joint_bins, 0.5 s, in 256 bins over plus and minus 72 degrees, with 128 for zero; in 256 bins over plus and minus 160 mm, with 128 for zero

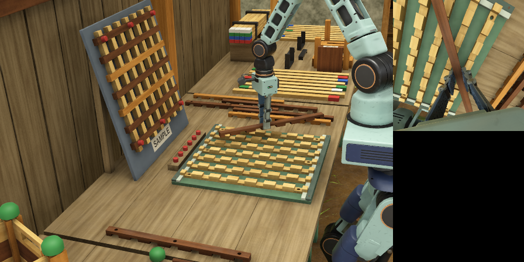R joints 35 32 10 118 -10 31 -56, 407 -187 81, -1 0 -100, 62 -79 -1, 21. Torso joints 384. Base. Camera -4 1531 873, 33 -84 -42, -94 -34 -6

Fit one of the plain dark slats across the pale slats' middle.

121 124 136 137 118 124 116 21 128 128 128 128
